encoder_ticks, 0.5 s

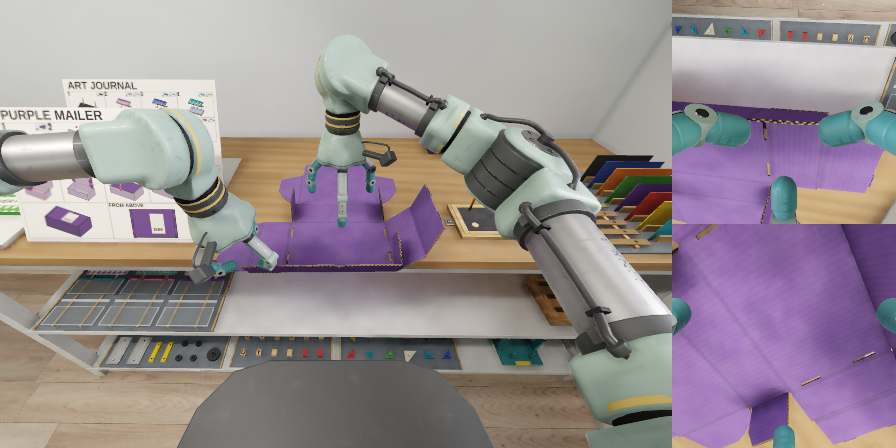R joints 93 7 -73 69 138 -137 -6, 562 -11 131, 0 0 -100, -50 87 0, 130, tips 0 -73 147, 63 37 147, -63 37 147. L joints 104 45 -90 128 125 -99 54, 416 151 106, 16 -14 -98, -49 85 -20, 47, tips 0 32 133, 27 -16 132, -27 -16 133. Torso joints 232. Base. Head 0 43. Camera 109 1 474, 73 0 -68, 0 -100 0
3110,2126,1219,2829,3623,485,1978,130,0,-73,147,63,37,147,-63,37,147,3232,2564,1019,3507,3473,924,2665,47,0,32,133,27,-16,132,-27,-16,133,232,0,0,2048,2047,2533

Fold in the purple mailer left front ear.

3008,2129,1249,2866,3504,516,1954,130,0,-73,147,63,36,146,-64,36,146,2952,2763,1076,3656,3161,1155,2508,47,0,31,132,27,-16,132,-27,-15,133,234,0,0,2048,2047,2533
